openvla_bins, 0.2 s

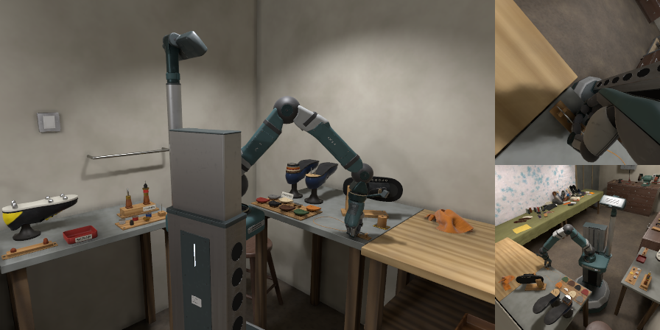R 417 259 1201, 31 74 60, -64 63 -45, 0, tips 18 38 106, 20 51 107, 6 44 69. Base. Camera 495, 0 -98 -19

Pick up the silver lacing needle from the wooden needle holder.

129 128 128 125 139 112 0 128 129 128 128 128 128 128 128 126 128 128 128
